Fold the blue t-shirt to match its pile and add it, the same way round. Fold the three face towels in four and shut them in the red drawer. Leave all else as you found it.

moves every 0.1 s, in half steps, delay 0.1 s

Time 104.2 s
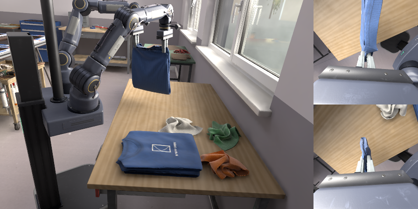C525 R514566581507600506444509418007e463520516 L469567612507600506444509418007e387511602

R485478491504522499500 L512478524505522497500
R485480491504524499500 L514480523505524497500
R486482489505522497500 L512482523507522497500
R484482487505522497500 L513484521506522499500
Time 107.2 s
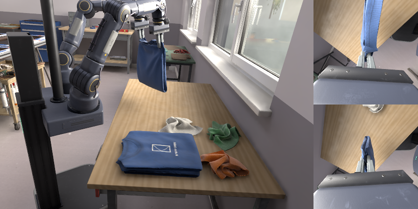C525 R508559577514598510418517445007e455512507 L477559622514598510418518445007e392514605

B491474466
B488466454
B485459444
B483453436
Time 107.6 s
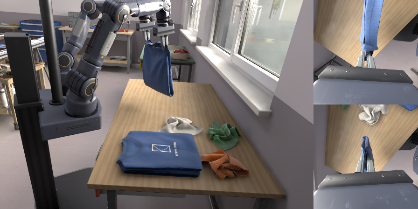C525 R515559553515599508413517453007e455512488 L489559601515598509413518454007e403514592

B481448429
B479446426
B479445424
B480447426
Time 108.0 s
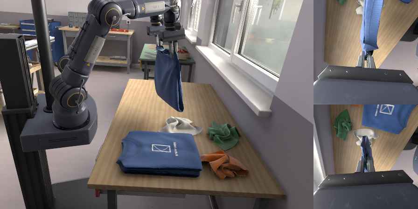C525 R523559494516599505405517475007e448512440 L509559547517598505405517475007e425514554

B481451432
B483455439
B487462448
B490469458
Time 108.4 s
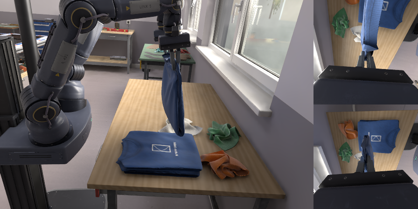C525 R519559449517598502402517492007e439512414 L515559503517598502402518493007e433514531

B493479471
B496488484
hold
hold
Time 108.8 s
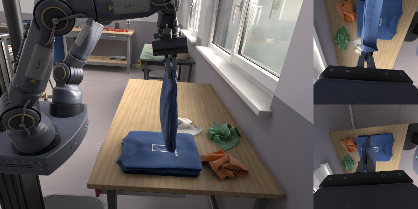C525 R514559425517598501402517502007e431512399 L516559480518598501402518502007e436514515

hold
hold
hold
hold
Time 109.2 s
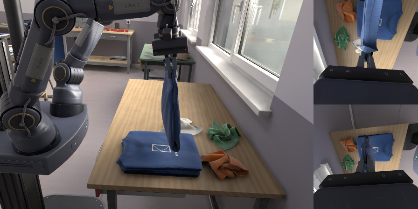C525 R515559426517598500402517502007e431512399 L516559480518598500402518502007e436514515

hold
hold
hold
hold
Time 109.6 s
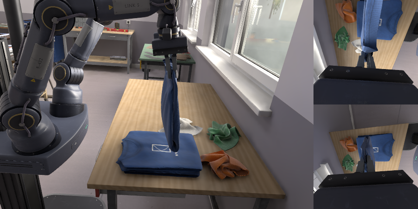C525 R515559426517598500402517502007e431512399 L516559480518598500402518502007e436514515

hold
hold
hold
hold
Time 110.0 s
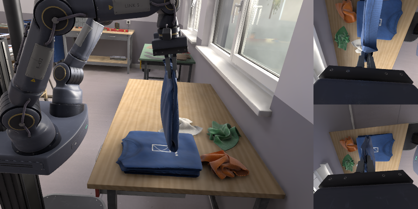C525 R515559426517598500402517502007e431512399 L516559480518598500402518502007e436514516

hold
hold
hold
R508498499500500498500 L508498499500500498500
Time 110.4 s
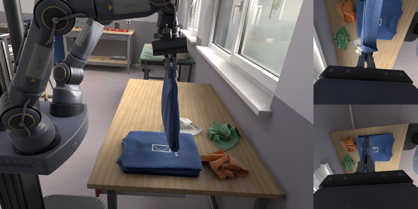C525 R515559426517598500402517502007e431512399 L516559480518598500402518502007e436514516

R522500500501500496500 L520500502501500496500
R536502500499500494500 L532502502499500494500
R545504500499500492500 L542504501499498494500
R549506501499498492500 L546506502499498492500
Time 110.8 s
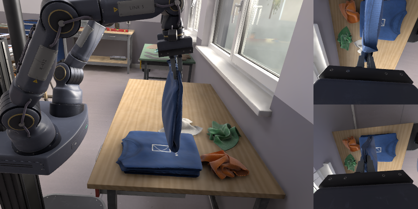C525 R521560426520598500402520501007e434514401 L521560481521598500402521502007e439516514

R549508501499498492500 L544508502499498492500
R546510502499500492500 L542508501499498492500
R544510502499500492500 L542510501499500492500
R545512500499498492500 L542512501499500492500
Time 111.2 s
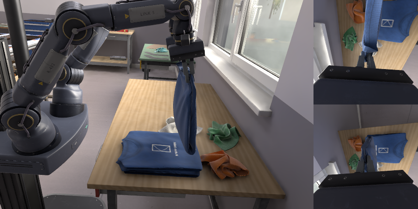C525 R533562426526596500404526500007e443519404 L533562481526596500404526500007e446521511

R543514500500498490500 L540514501502498490500
R542518501500500490500 L540518501502498490500
R540522501500500490500 L541522499500500490500
R540528501500500490500 L540526501499500492500
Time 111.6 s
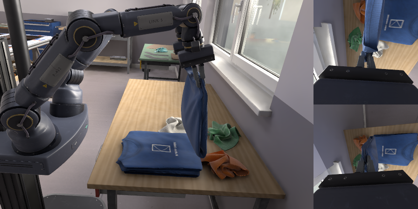C525 R542566426532595500405532499007e447523406 L541566481532595500405532499007e450523509

R538528501499500492500 L536526500499500492500
R531522499501500492500 L528524501499500492500
R520516500501500494500 L520516502501500494500
R506506501 L508506501501500496500
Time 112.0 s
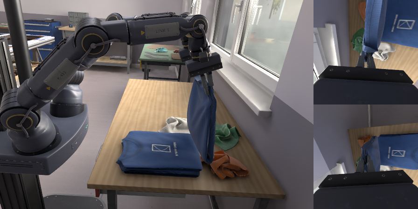C525 R550572426537593500407537499007e452528407 L550572481537593500407537499007e455528508

hold
R498498500
L496498499
hold
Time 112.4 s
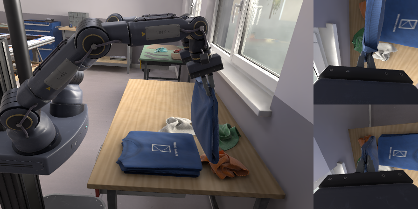C525 R551573426537593500407537499007e453528407 L550572481537593500407537499007e455528508

hold
hold
hold
hold
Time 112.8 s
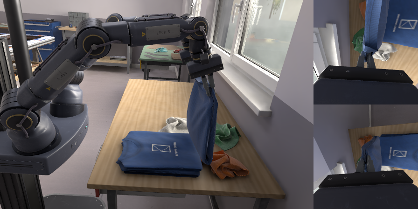C525 R551573426537593500407537499007e453528407 L550573481537593500407537499007e454528508

hold
hold
hold
hold
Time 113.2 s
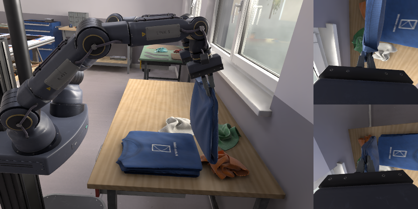C525 R551573426537593500407537499007e453528407 L550573481537593500407537499007e454528508

hold
hold
hold
hold
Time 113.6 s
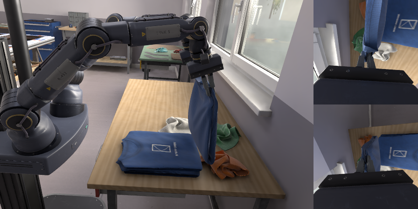C525 R551573426537593500407537499007e453528407 L550573481537593500407537499007e454528508

hold
hold
hold
hold
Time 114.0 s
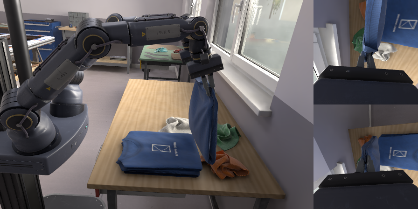C525 R551573426537593500407537499007e453528407 L550573481537593500407537499007e454528508

hold
hold
hold
hold
hold
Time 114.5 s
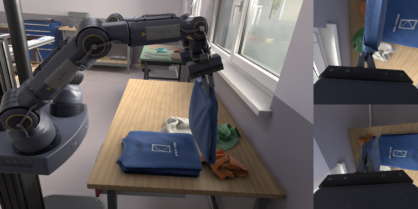C525 R551573426537593500407537499007e453528407 L550573481537593500407537499007e454528508

hold
hold
hold
hold
hold
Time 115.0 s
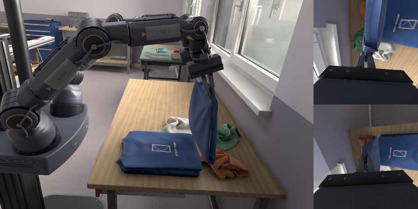C525 R551573426537593500407537499007e453528407 L550573481537593500407537499007e454528508

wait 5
R496506499 L498506500
R496514499 L498514500
R498522500 L498522502
R496526499 L496526501
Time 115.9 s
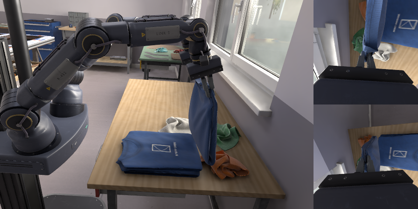C525 R551574426537593500407537499007e453528407 L550574481537593500407537499007e455528508

R490528500 L488528500
R480526498 L478526498
R462524499 L462524499
R447524499 L447526501
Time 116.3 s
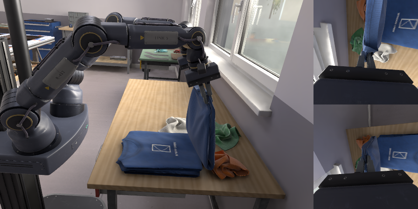C525 R549581426537593500407537499007e451526406 L548581481537593500407537499007e453526510

R443526500 L443526500
R445528498 L447526499
R447532499 L447532499500500502500
R447532499500500502500 L447532499
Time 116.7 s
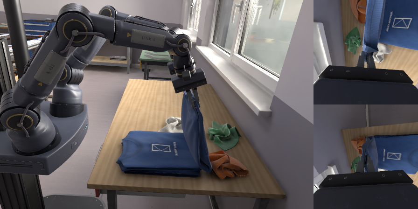C525 R538587426538593500407538499007e442519402 L537587481538593500407538499007e445520515

R445534498 L445534498
R445534498 L445534498
R447534501 L447536499500500502500
R449536499500500502500 L449536499
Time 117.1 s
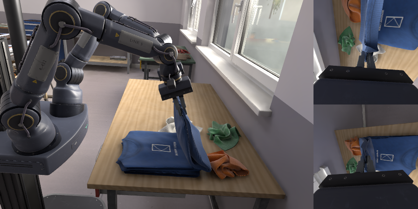C525 R525596426537593500407537499007e434513400 L524596481537593500407537499007e437515518

R449540499 L449538501502500502500
R451540499502500502500 L451540499502500502500
R451540499e492496490 L451540499500500502500
R454542498500500502500 L452542497
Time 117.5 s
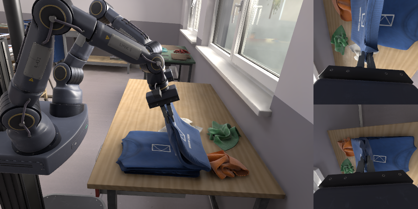C525 R516603426536593500407536499007e431512399 L515603481536593501407536499007e435514518

R453542500499500504500 L453542500500500502500
R455542500 L455542500499500504500
R455542500 L457542500
R458542499500500502500 L458542499502500502500
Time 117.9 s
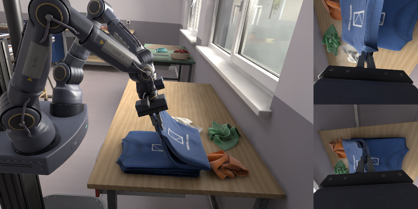C525 R506613426534594500406534499007e429511399 L506613481534594500406534498007e433513518

R460542499501500504500 L458542499501500504500
R460542499501500504500 L460542499
R462540499499500504500 L462542499499500504500
R462542499499500506500 L462542499499502506500
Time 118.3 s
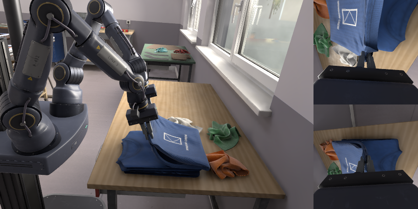C525 R498623426531595500405531499007e430511401 L497623481532595500405532498007e434513516

R465542500499502506500 L465542500501500506500
R467542500501500506500 L467542500501500506500
R470540499501500506500 L470538499499500506500
R474536499 L474534499499500506500
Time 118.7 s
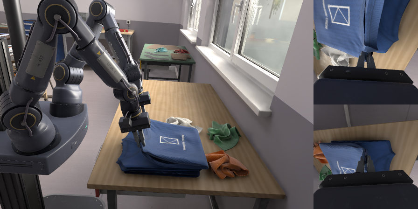C525 R490632426527596500404527499007e433513405 L490632481527596500404527499007e437514512

R478534500499500504500 L478534500501500506500
R480532500499500506500 L480532500501500506500
R482530499501500508500 L482532501501500506500
R484528499501500508500 L484530501499500506500
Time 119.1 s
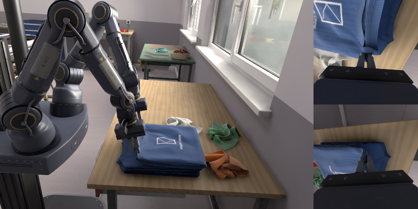C525 R486640426524597500403524499007e437515409 L485640481523597500403523498007e441517509

R488522500 L488522500499500504500
R490514500499500504500 L490514500
R494506499 L492506499500502502500
L496502499
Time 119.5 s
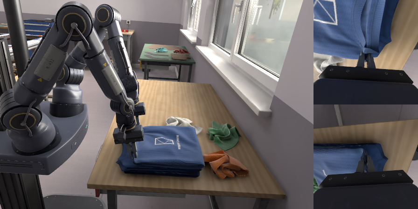C525 R483645426519598500402519498007e441518410 L483645481520598500402520498007e444519507

hold
hold
hold
R496500499500500500510 L498500500502500502505
R494502501500500502504 L494502501501500504500
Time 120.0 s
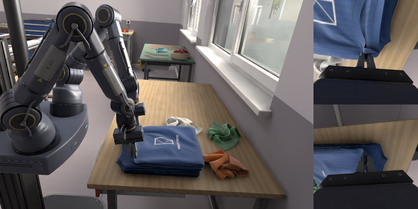C525 R483646426519598500402519498007e441518410 L482646481519598500402519499007e445519507

R492506501501500506516 L492504501499500506517
R488506500500500510500 L488504500499500508500
R488502500500502510523 L488502500501500508521
R486500500501500508500 L486500500501500508500
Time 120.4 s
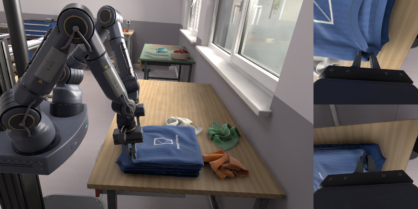C525 R481647426514599500401514499012e442519408 L481647481514599500401514499030e446520509

R482500499501500508534e505504481 L484500499500500510511
R482498499498500510500e505504481 L482498499500500510500
R486496500498500510515 L484496499501500508506
R488486500501500508500 L488486500499500508500
